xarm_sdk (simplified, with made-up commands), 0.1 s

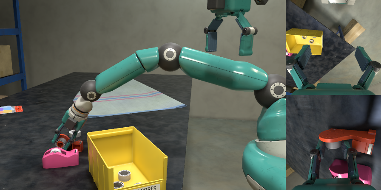R 649 -586 36, 42 -33 -84, -72 44 -53, 36. L 366 -68 387, 0 0 -100, 0 100 0, 96. Camera 791 421 444, -41 -88 -23, -91 42 0
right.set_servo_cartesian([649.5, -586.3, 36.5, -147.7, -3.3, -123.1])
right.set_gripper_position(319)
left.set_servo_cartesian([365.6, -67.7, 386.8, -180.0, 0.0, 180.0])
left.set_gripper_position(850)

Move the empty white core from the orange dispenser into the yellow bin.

right.set_servo_cartesian([650.6, -587.8, 36.9, -152.1, -3.8, -125.7])
right.set_gripper_position(251)
left.set_servo_cartesian([365.8, -67.9, 386.8, -180.0, 0.0, 180.0])
